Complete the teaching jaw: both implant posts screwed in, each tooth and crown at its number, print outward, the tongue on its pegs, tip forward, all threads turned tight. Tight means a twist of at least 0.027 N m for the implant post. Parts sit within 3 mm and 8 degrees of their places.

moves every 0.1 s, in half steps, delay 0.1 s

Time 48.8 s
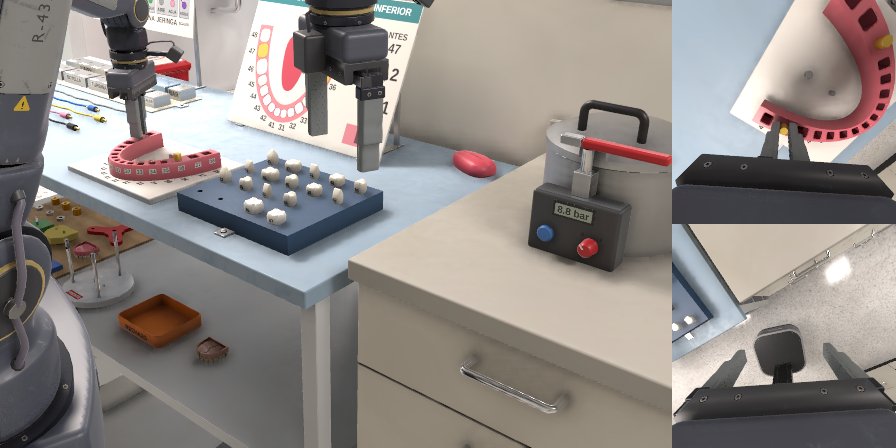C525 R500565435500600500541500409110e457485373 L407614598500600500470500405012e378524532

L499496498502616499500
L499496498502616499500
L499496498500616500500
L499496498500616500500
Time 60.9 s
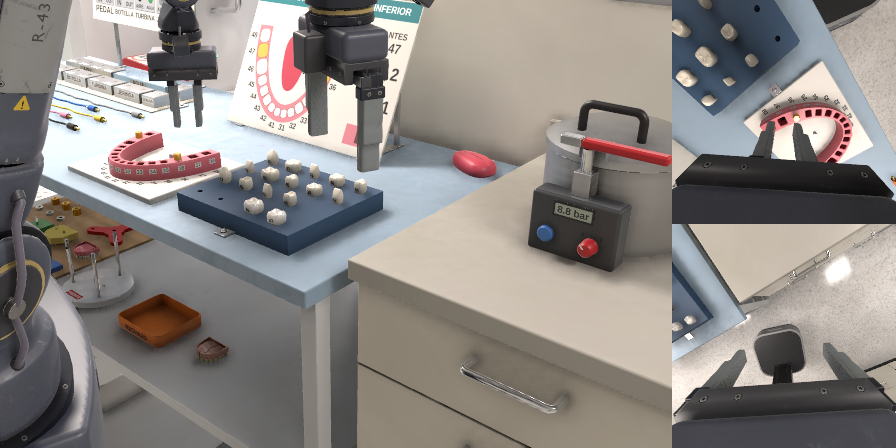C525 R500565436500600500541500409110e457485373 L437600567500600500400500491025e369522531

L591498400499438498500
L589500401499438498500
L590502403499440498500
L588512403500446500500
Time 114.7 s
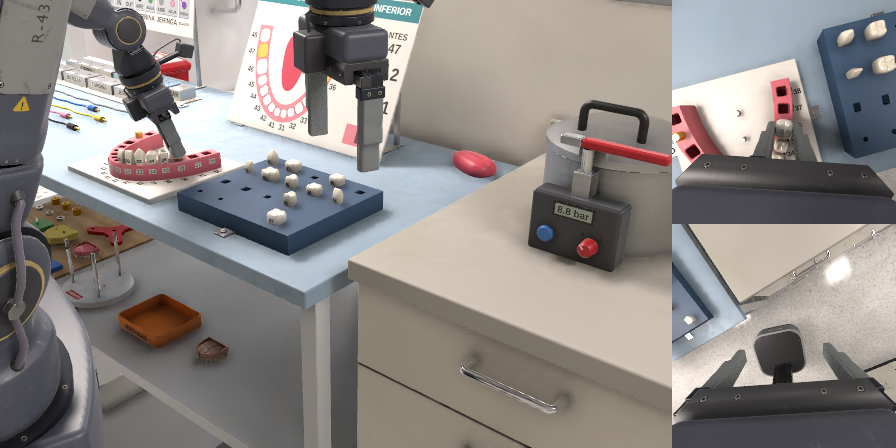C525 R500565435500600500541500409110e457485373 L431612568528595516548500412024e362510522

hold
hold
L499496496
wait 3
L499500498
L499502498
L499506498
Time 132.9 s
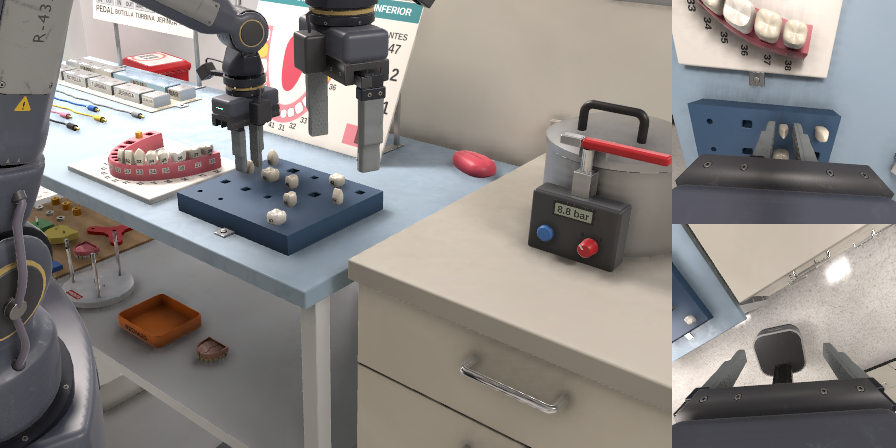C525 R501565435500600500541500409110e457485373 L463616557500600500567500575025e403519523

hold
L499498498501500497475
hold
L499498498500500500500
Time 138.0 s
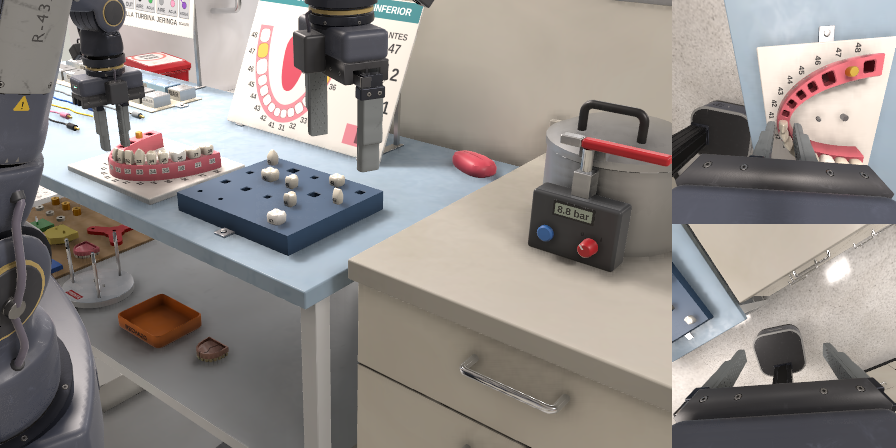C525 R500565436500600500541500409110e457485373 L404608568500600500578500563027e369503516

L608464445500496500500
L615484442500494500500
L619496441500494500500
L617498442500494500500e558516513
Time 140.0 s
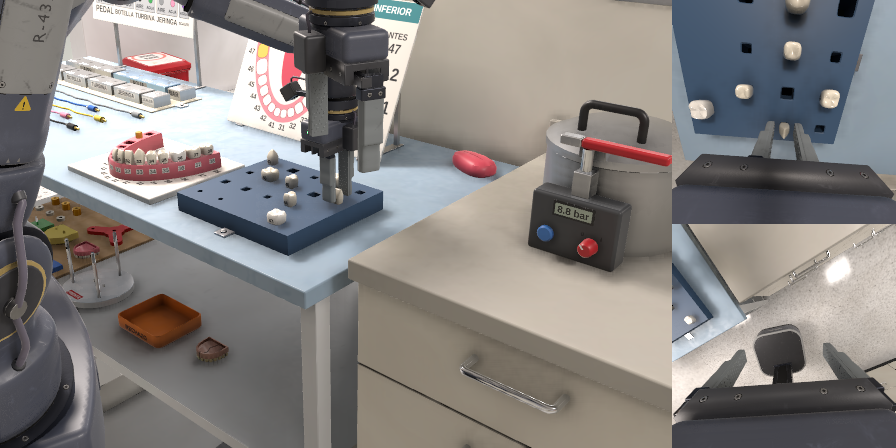C525 R501565435500600501541501409110e457485373 L500616523500600500566500575027e429526509

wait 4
L498498501500500500473
hold
hold
L497498499
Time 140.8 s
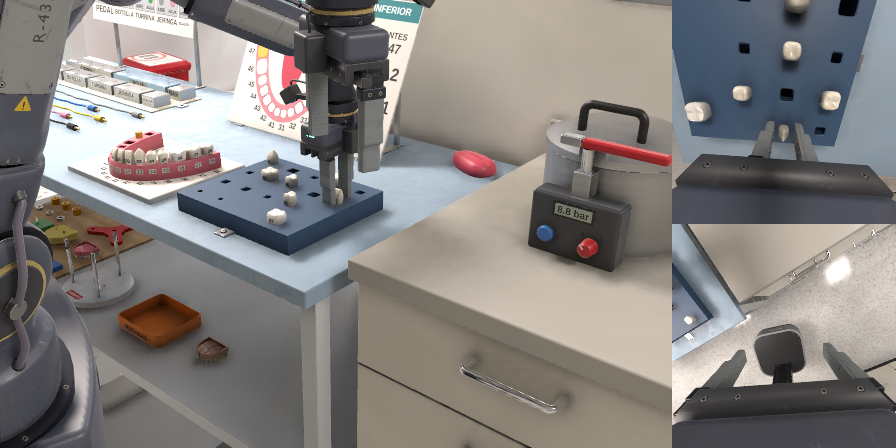C525 R501565435500600501541501409110e457485373 L500617524500600500567500575027e429526509

hold
hold
L497494499
L497470499
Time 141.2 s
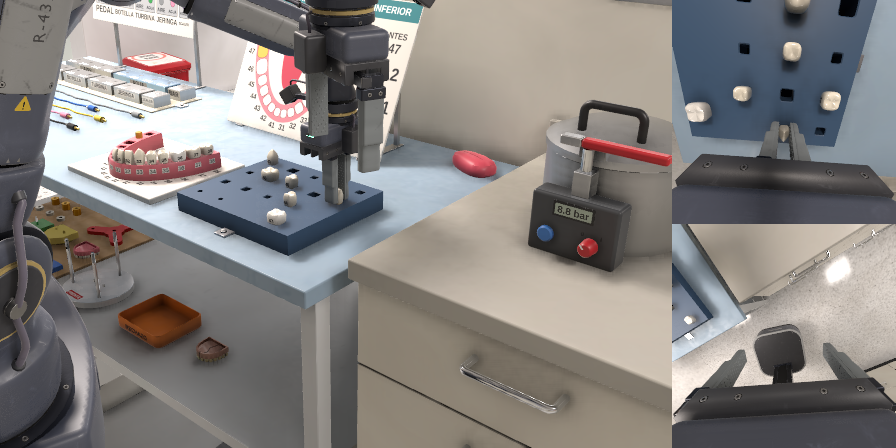C525 R501565435500600501541501409110e457485373 L500617524500600500567500575014e429526509

L496440500
L477412508500502500500
L455406521500504500500e450450508
L424426537500510500500e429450520
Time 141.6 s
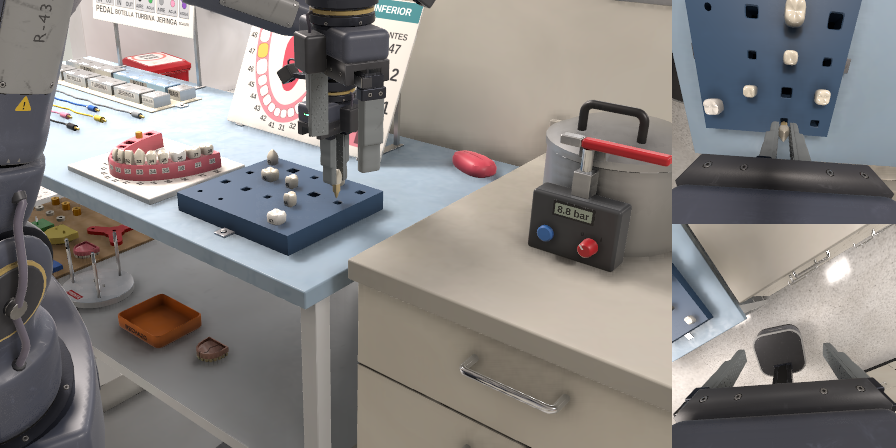C525 R501565435500600501541501409110e457485373 L498606524500600500567500574014e426520508

L401458549501514502500
L387482557501516502500
L382492556498516501500
L385498553498516501500
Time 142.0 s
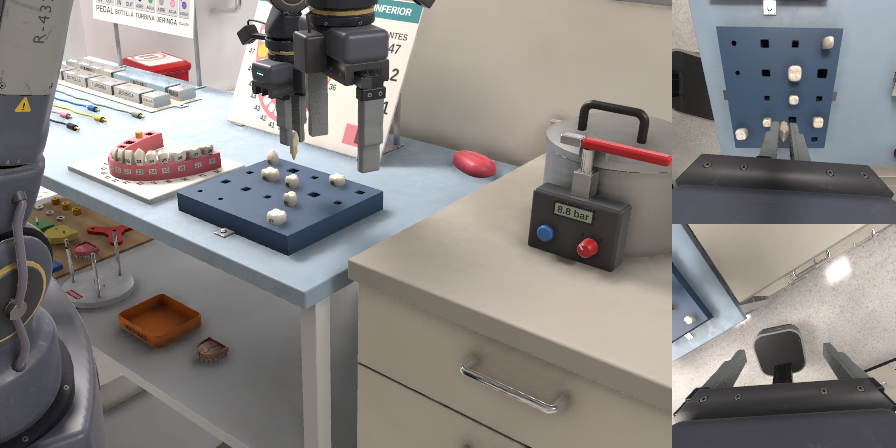C525 R500565435500600501541501409110e457485373 L480596534500600501573499568014e409509512

L384498556500516500500
L387498557501518502500e422480510
L386498555501518502500e426486506
L382498556501516502500
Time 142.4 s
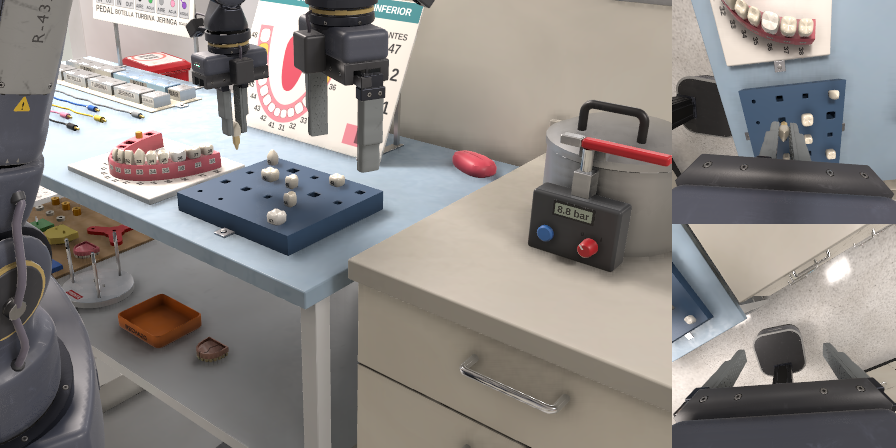C525 R500565435500600501541501409110e457485373 L457596545501600500581499559014e392504514

L386498555500516500500
L385498558500518500500
L384500556500518500500
L384500556500516500500
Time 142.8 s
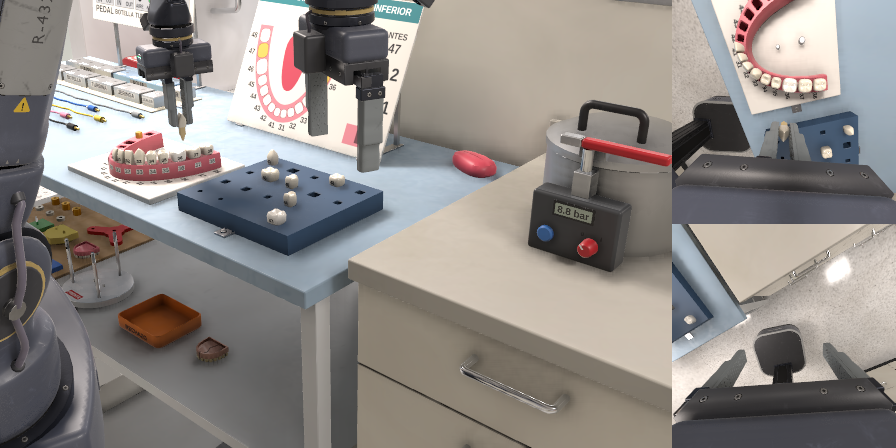C525 R500565435500600500541501409110e457485373 L433596557500600500588500548014e378501513

L388504554500516500500
L397518551501514502500
L409536542501510502500
L441544526e480520522
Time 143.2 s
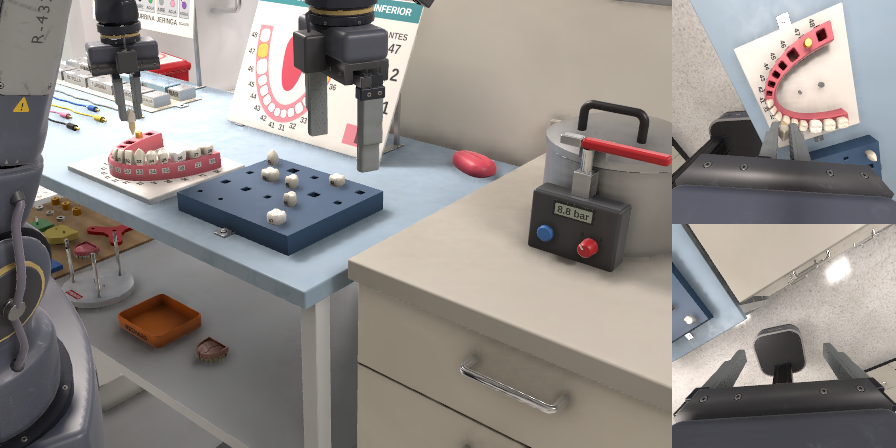C525 R500565435500600501541501409110e457485373 L410597568500600500592500538014e369500513

L469544514
L491526503
hold
hold
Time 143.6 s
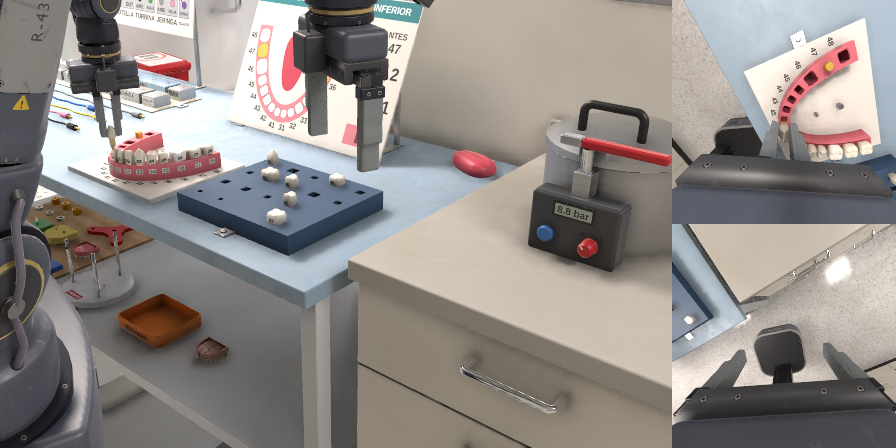C525 R500565436500600500541500409110e457485373 L401606572500600500593500536014e366504517

L499498496
L499500498
L499510498
L501520497
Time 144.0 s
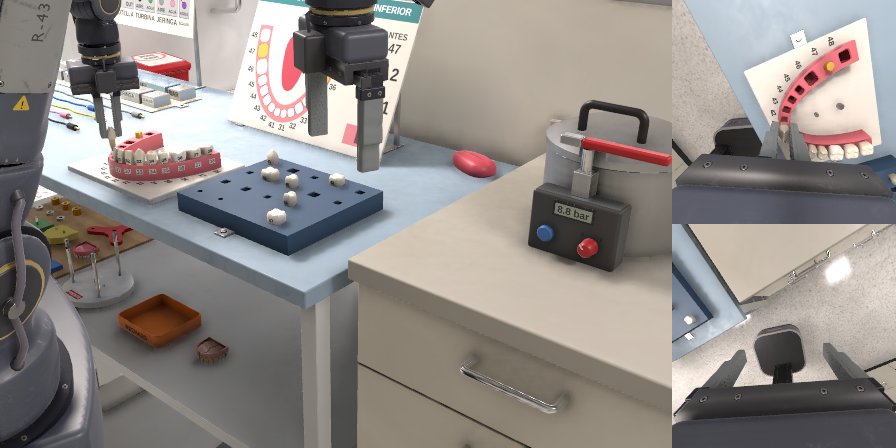C525 R500565435500600500541500409110e457485373 L401606572500600500593500536014e366504517

L501526497
L501526497
L499522498
L499518496
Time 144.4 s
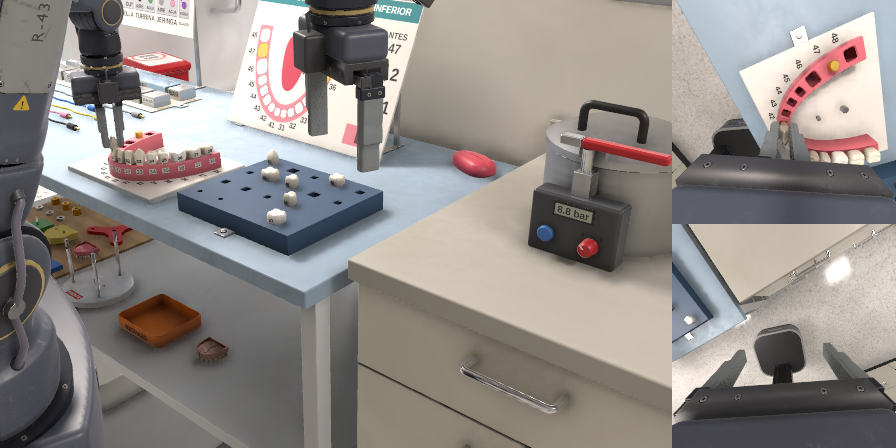C525 R500565436500600500541500409110e457485373 L402611572500600500593500536014e367506519

L499514498
L499510498
L499504498
L499502498
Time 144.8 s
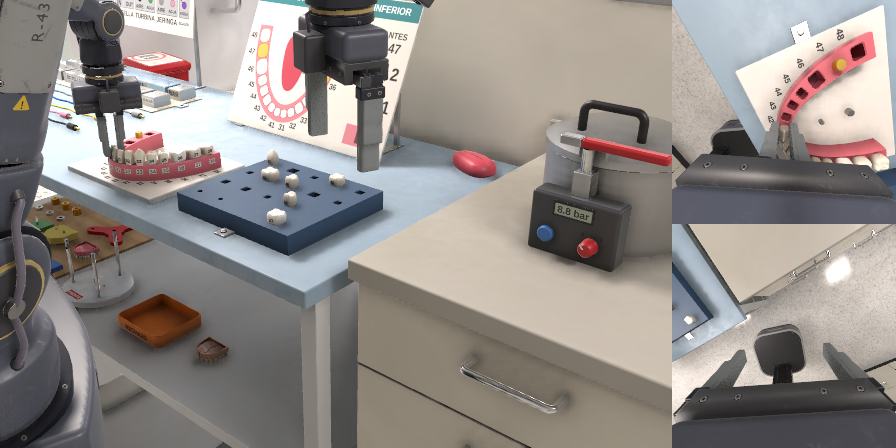C525 R500565435500600500541500409110e457485373 L402615572500600500593500536014e368508520

hold
hold
L499498498
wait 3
L499498498500500500510
L499498498500500500509
hold
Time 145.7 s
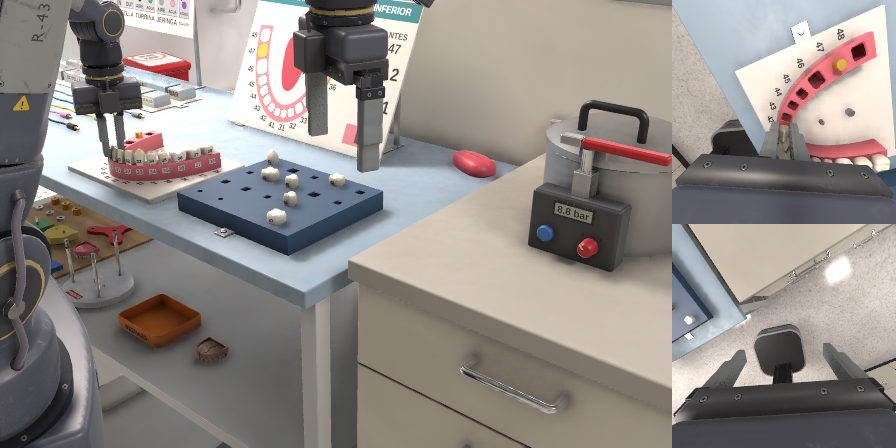C525 R500565435500600500541500409110e457485373 L402615572500600500593500536014e368508521

hold
L499488498
L499466496
L513442495502498499505
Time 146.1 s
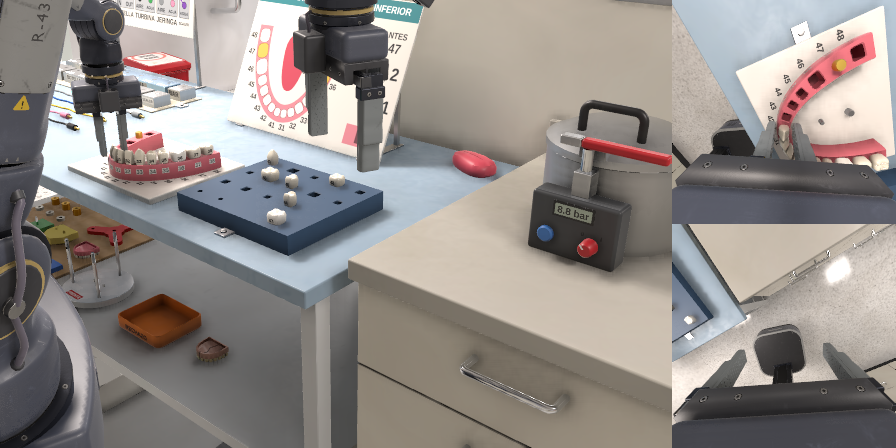C525 R500565436500600500541500409110e457485373 L401614572500600500593500536024e368508520

L548434493502494499500
L585440492500488500500
L609462489498482501500
L617482487500476500500
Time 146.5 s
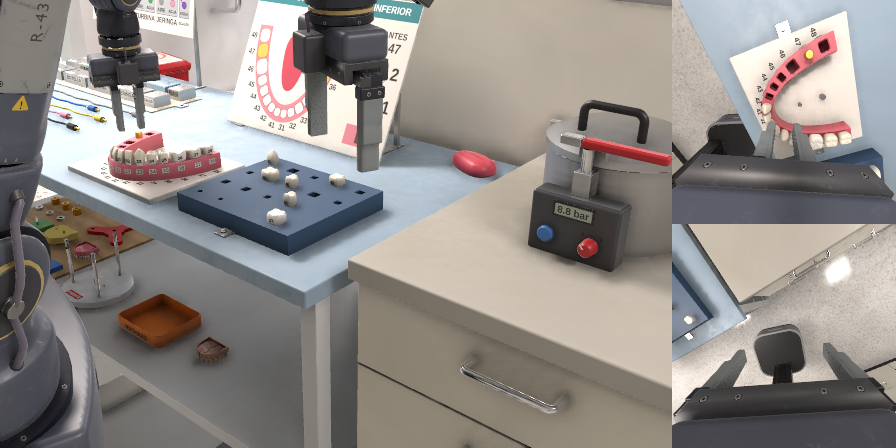C525 R500565435500600500541500409110e457485373 L411603572500600500591500540024e371504517

L619494486500474500500
L619498488502474499500
L622498489500474500500e573536520
L621498487500474500500e576542516
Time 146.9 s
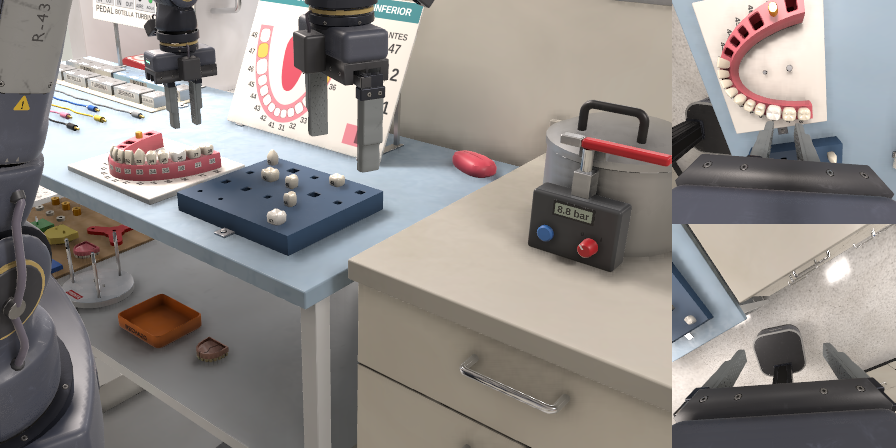C525 R500565435500600500541500409110e457485373 L435601570500600500583500556029e384508520

L621500487501474497500
L617510489502476499500
L607524488502480499500
L586542490500486500500
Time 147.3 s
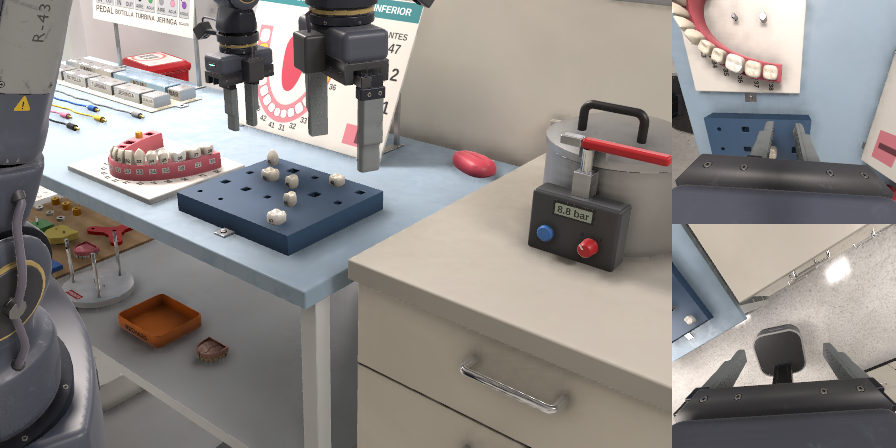C525 R500565435500600500541500409110e457485373 L460601568500600500571500570029e401517523

L547556495
L518562497
L502552499501500497500
L497534499
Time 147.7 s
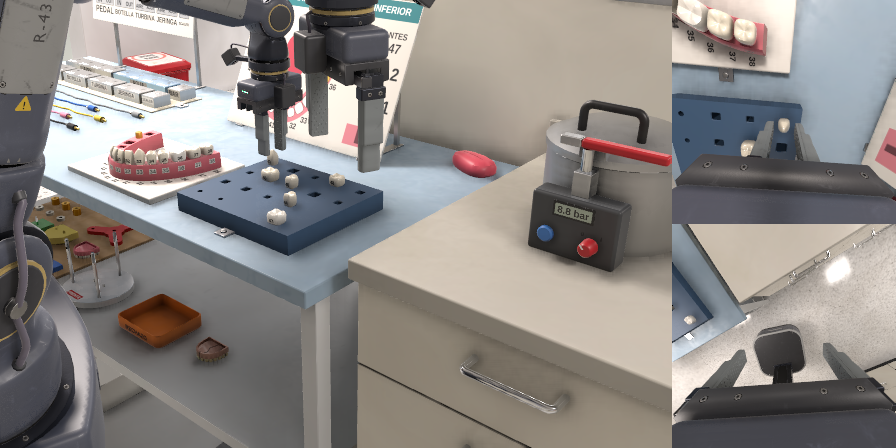C525 R501565435500600500541500409110e457485373 L472612567499600500567501575029e412527524

L497516499
hold
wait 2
L499498498500500500471
hold
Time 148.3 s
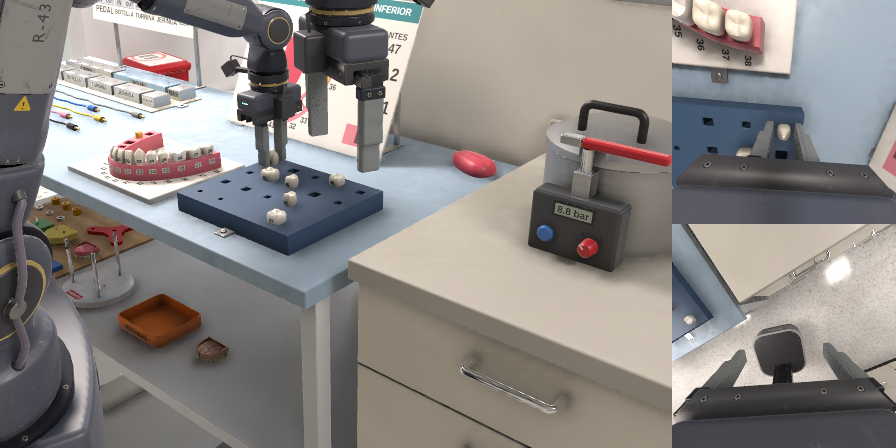C525 R500565435500600500541501409110e457485373 L472617567500600500567500575029e412529525

hold
hold
hold
hold
L499486498
